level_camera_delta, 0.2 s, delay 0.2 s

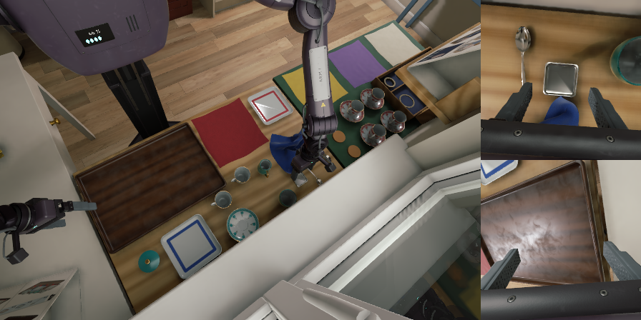R -393 722 82, 39 90 16, -83 43 -36, 110. L 340 824 271, 14 97 -22, -84 0 -54, 74. Base. Camera 886, 11 93 35, 99 -12 0

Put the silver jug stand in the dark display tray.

R500500500 L506537491500499499500 B500500500
